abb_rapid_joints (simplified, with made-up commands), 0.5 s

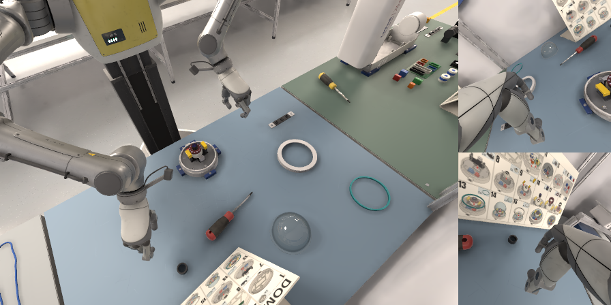R joints 84 49 -98 79 -122 63 -84, 727 -252 73, 0 0 -100, 84 -55 -1, 25, tips 15 22 122, 17 80 124, 7 47 80, -11 43 71. L joints 113 47 -127 126 -131 57 -50, 523 174 131, 0 0 -100, -98 -19 0, 29, tips 15 -20 122, 16 -82 124, 7 -47 80, -11 -43 71. Torso joints 783. Base. Camera 1004 -169 705, -50 31 -81, 58 81 -4
T_ROB_R: MoveAbsJ [83.7,49.4,-98.0,79.3,-121.7,63.0,-84.3], v10, fine, tool0;
T_ROB_R: g_MoveTo 25.2;
T_ROB_R: Set_thumb [15.0,22.2,122.4];
T_ROB_R: Set_index [16.7,80.1,123.7];
T_ROB_R: Set_middle [7.1,47.2,79.8];
T_ROB_R: Set_ring [-11.0,43.2,71.3];
T_ROB_L: MoveAbsJ [113.5,46.7,-127.3,125.5,-131.4,57.4,-50.2], v10, fine, tool0;
T_ROB_L: g_MoveTo 28.6;
T_ROB_L: Set_thumb [14.6,-19.5,122.0];
T_ROB_L: Set_index [16.4,-81.8,123.6];
T_ROB_L: Set_middle [6.6,-47.0,80.0];
T_ROB_L: Set_ring [-10.6,-43.5,71.0];
Set_torso [783.2];
Set_base [0.0,0.0,0.0];

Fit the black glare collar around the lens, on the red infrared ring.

T_ROB_R: MoveAbsJ [81.5,36.2,-95.6,54.7,-118.4,65.0,-86.4], v200, fine, tool0;
T_ROB_R: g_MoveTo 23.2;
T_ROB_R: Set_thumb [15.1,22.6,122.5];
T_ROB_R: Set_index [16.7,78.2,123.9];
T_ROB_R: Set_middle [7.0,46.9,79.5];
T_ROB_R: Set_ring [-11.0,43.2,71.4];
T_ROB_L: MoveAbsJ [107.1,74.2,-124.6,128.2,-136.4,48.3,-80.2], v300, fine, tool0;
T_ROB_L: g_MoveTo 28.9;
T_ROB_L: Set_thumb [15.1,-20.0,122.0];
T_ROB_L: Set_index [16.2,-81.7,123.6];
T_ROB_L: Set_middle [6.6,-47.0,80.2];
T_ROB_L: Set_ring [-10.6,-43.5,71.1];
